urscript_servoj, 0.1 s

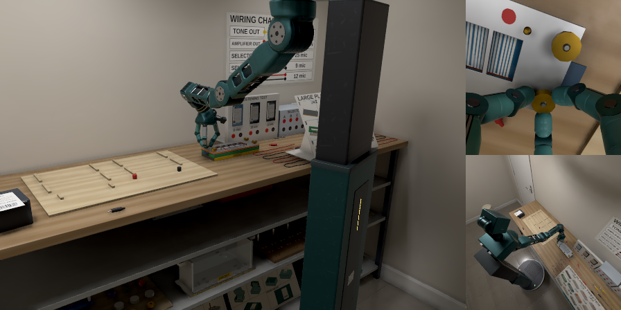R joints 15 48 44 -40 -99 -81, 571 -201 57, 1 -1 -100, 47 89 0, 20, tips 0 -19 152, 16 9 151, -16 9 151. Torso joints 743. Base. Camera -476 1026 503, 57 -77 -29, -80 -60 2
servoj([0.2574, 0.8381, 0.7633, -0.6913, -1.7331, -1.4108])
rq_move(220)
set_thumb([0.000, -0.019, 0.152])
set_index([0.016, 0.009, 0.151])
set_middle([-0.016, 0.009, 0.151])
set_torso([0.743])
set_base([0.000, 0.000, 0.0000])

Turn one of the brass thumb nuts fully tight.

servoj([0.2547, 0.7465, 0.9507, -0.6986, -1.6428, -1.6848])
rq_move(217)
set_thumb([0.000, -0.020, 0.151])
set_index([0.017, 0.010, 0.151])
set_middle([-0.017, 0.010, 0.151])
